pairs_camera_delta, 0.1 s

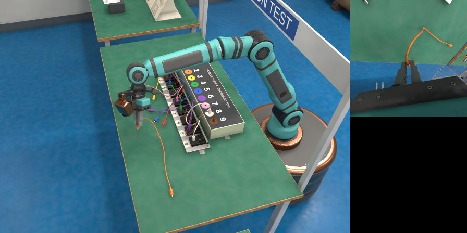R -162 29 1409, -1 94 35, 74 24 -62, 11. Base. Camera 1962, 0 -69 -72

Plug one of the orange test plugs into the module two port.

position x=-27 y=-60 z=+50 rotation rx=+5.9 ry=+7.5 rz=-2.4 grip=-11 | base forward=+0 left=+0 turn_left=+0.0
